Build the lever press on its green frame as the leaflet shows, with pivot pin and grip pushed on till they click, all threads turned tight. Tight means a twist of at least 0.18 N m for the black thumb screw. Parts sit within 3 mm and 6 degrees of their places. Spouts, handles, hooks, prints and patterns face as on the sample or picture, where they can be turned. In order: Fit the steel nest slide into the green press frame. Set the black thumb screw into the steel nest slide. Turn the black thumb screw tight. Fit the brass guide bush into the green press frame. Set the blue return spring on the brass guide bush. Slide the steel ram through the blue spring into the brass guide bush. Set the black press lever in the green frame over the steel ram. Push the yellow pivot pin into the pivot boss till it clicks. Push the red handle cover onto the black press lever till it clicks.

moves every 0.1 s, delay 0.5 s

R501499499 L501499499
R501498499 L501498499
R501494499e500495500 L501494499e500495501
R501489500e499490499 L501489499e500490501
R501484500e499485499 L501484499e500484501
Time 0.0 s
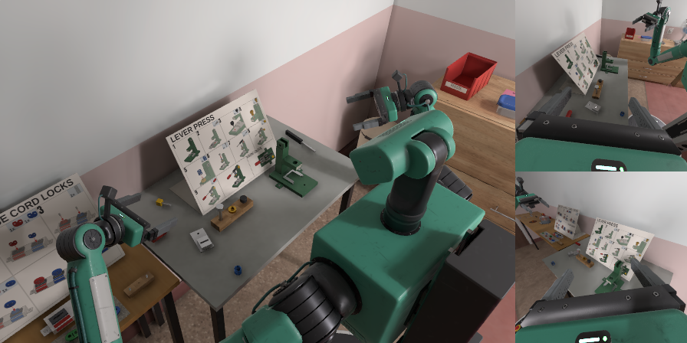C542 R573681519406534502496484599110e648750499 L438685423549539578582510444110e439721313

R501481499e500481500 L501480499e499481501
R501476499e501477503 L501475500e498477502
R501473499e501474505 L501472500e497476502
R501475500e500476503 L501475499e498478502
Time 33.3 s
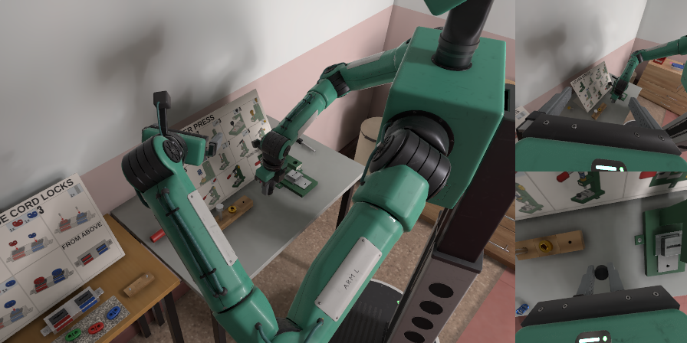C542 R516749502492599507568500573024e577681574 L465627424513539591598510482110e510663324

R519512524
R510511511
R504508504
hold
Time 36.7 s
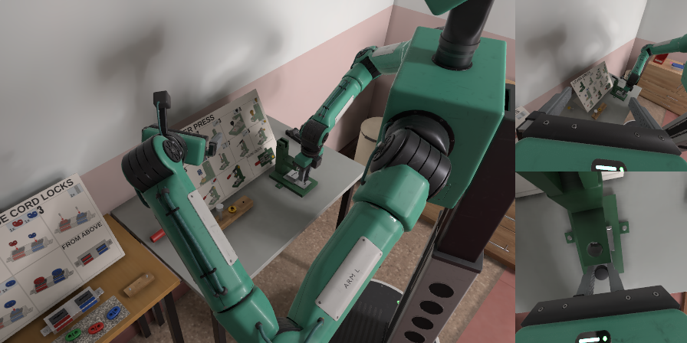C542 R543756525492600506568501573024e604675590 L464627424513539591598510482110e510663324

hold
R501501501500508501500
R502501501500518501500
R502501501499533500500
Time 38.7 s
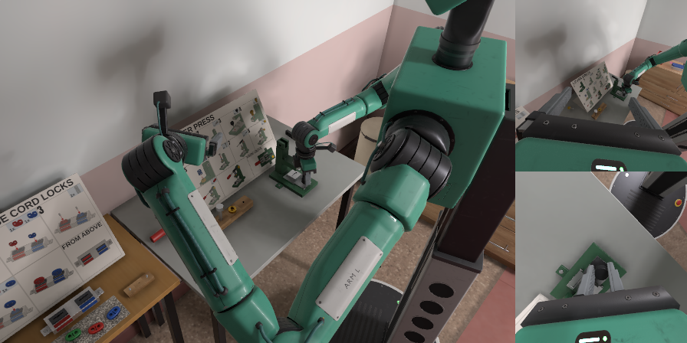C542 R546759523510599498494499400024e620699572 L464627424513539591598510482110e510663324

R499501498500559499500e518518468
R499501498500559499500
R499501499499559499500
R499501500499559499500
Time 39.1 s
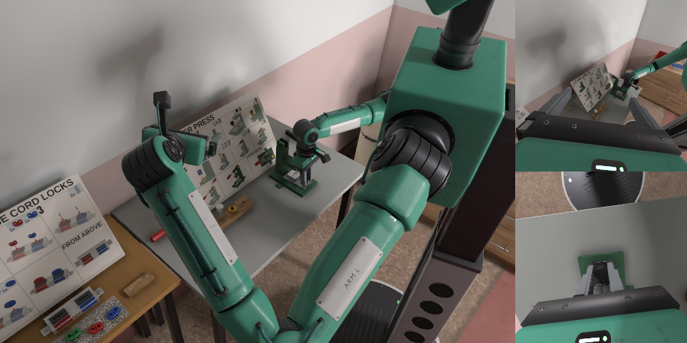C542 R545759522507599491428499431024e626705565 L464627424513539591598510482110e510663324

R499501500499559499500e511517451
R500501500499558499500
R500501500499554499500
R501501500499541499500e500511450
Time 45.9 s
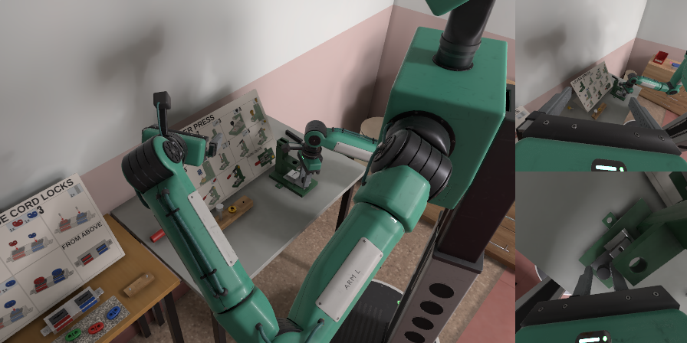C542 R543759523489599497477501597033e638723508 L464627424513539591598510482110e510663324

R505492498499449500500e499493553
R505496498500444500500e495490558
R505499499500442500500e492487557
R505500499499441501500e489485553
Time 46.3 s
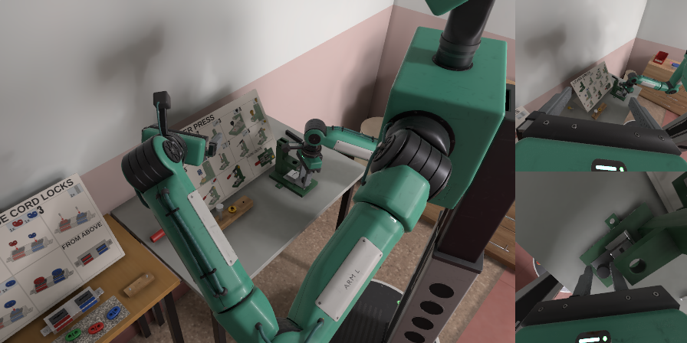C542 R543757523490599495461500592033e638722513 L464627424513539591598510482110e510663324

R505499499499441501500e487483549
R505499500499441500500
R505499501499441500500
R504500502499441500500
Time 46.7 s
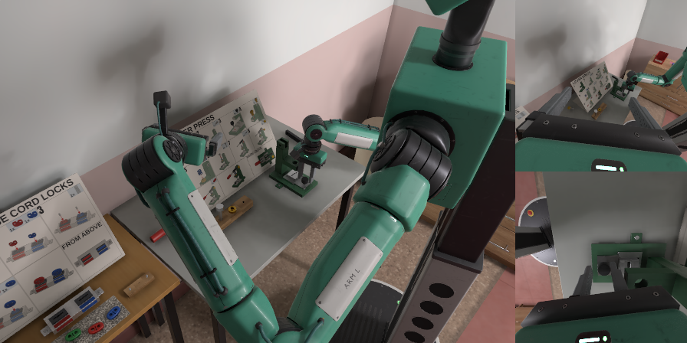C542 R544755521496599490407500538033e637718535 L464627424513539591598510482110e510663324

R502500504500442500500
R501501505500442500500
R500505505499446500500
R500509505499454500500
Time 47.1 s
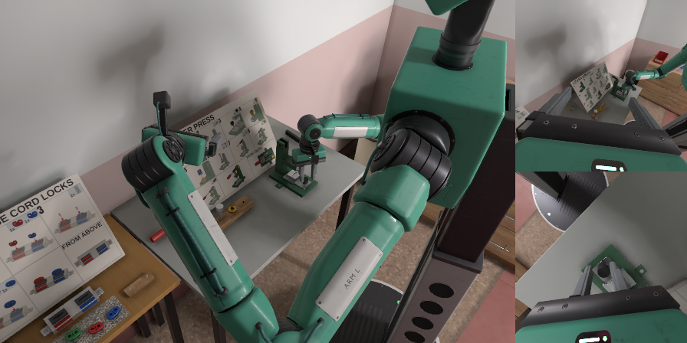C542 R546755521504599490407500464033e633713550 L464627424513539591598510482110e510663324

R500510504499469501500
R500508502500484501482
R501504500500494500500
R501501500
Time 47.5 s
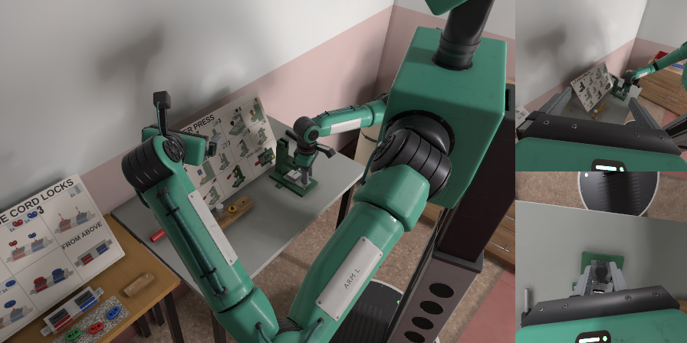C542 R546756523510599497474499403033e623703567 L464627424513539591598510482110e510663324

hold
R501501500500502500500
R501501499500507500500
R501501499500516500500
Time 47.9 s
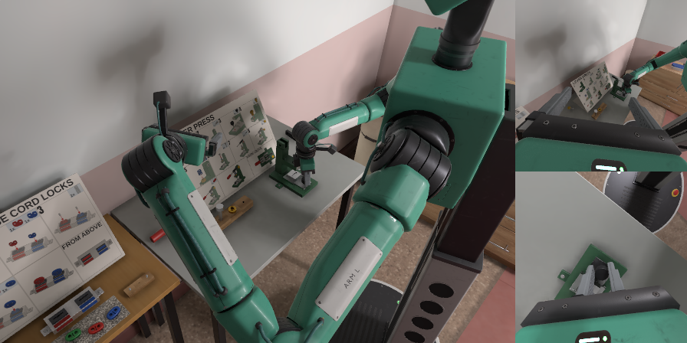C542 R546759524510599499504499400024e621701570 L465627424513539591598510482110e510663324

R501501498500531500500
R500501497500544500500
R500501497500552500500
R499501497500555500500
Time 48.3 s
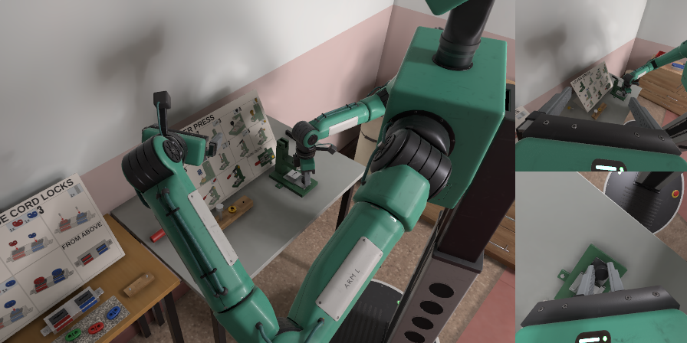C542 R546759524510599499501499400024e621701569 L464627424513539591598510482110e510663324

R499501497500556499500e516517472
R499501498500555499500
R499501499500555499500
R499501499500556499500
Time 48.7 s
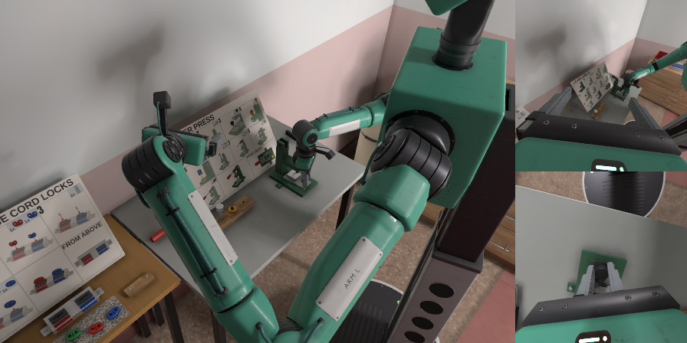C542 R546759523509599493448499415024e627707562 L464627424513539591598510482110e510663324

R499501500500556499500
R499501500500556499500
R500501500499556499500e508513451
R500501501499556499500
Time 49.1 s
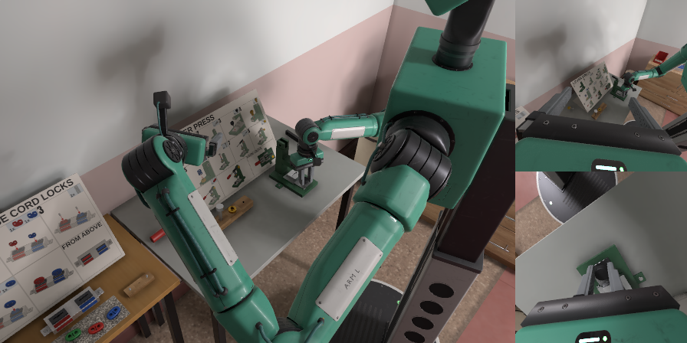C542 R545759522502599489403499476024e633713550 L464627424513539591598510482110e510663324

R501501501499554499500
R501501501499550499500
R502501500499539499500
R503501500499525499500
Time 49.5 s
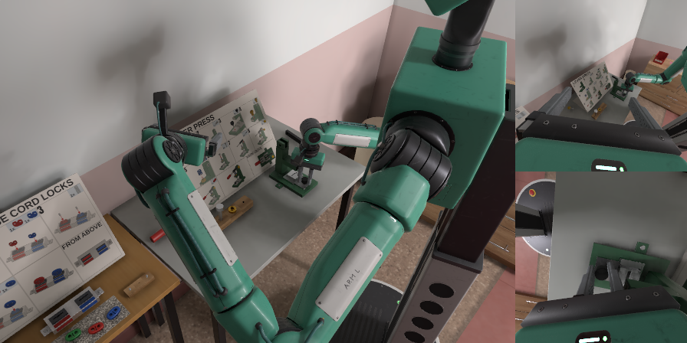C542 R543759522493599491415499553024e638720531 L464627424513539591598510482110e510663324

R503501499498513499500e496500480
hold
hold
hold
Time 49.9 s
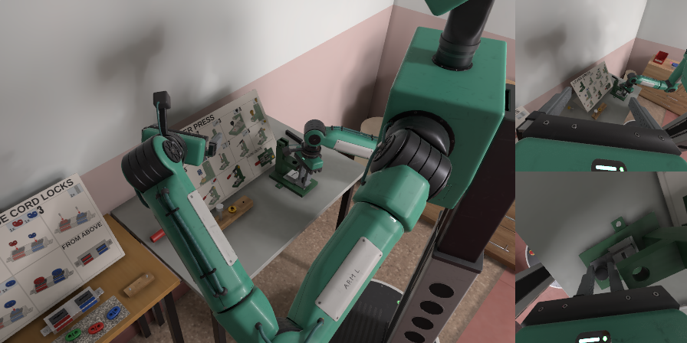C542 R542759523489599497467499594024e638723510 L464627424513539591598510482110e510663324

R504501498499501499510
R504501498499501499509
hold
hold
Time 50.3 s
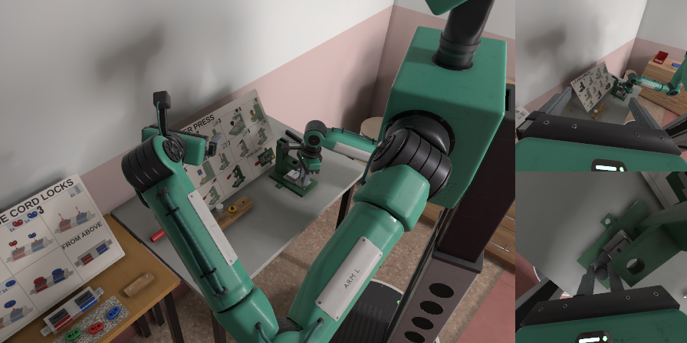C542 R542759524489599498477500597024e638722505 L464627424513539591598510482110e510663324

R501498501499498500500
R501495501499494500500
R501491500500483500500
R502489499500468501500e500499535
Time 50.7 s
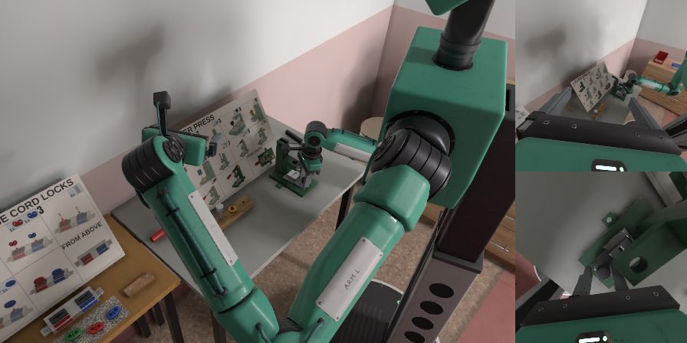C542 R543759523489599497477500597034e638722505 L465627424513539591598510482110e510663324

R504490498500454501500e501496550
R505494498499446501500e499493557
R505498499499442500500e495489558
R505500499500441500500e491487556
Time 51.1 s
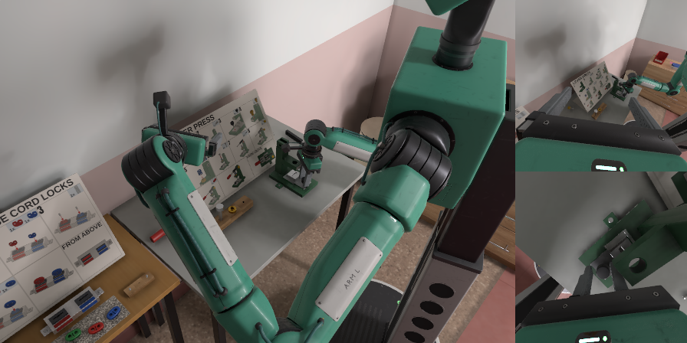C542 R543758523490599495467501594033e638723508 L464627424513539591598510482110e510663324

R505499499500441500500e488485552
R506499499499441500500e486483548
R505499500499442500500e484482544
R504500502499441501500
